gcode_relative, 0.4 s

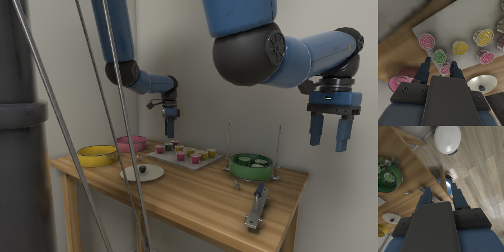R 509 -170 182, 0 0 -100, 0 -100 0, 50. L 392 455 89, 1 -1 -100, -26 -97 1, 50. Base. Camera -47 -449 317, 51 84 -19, 86 -51 2

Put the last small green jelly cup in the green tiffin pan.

T2 G91 G1 X-2.4 Y2.8 Z-18.3
